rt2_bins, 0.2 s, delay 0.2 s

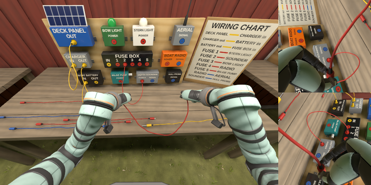R 470 -223 220, 60 -32 -74, 46 89 -1, 0, tips 6 33 102, 16 50 105, 6 38 53. L 459 83 212, 57 37 -74, -54 84 1, 3, tips 15 -28 104, 13 -49 105, 6 -38 53. Base. Head 0 36. Camera 152 -1 561, 72 0 -70, 0 -100 0

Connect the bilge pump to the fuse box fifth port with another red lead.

0 128 128 128 128 128 128 255 128 124 130 127 133 130 128 128 128 128 128 128 128 128 128 255 128 128 129 128 128 128 128 128 128 128 128 128 128 128
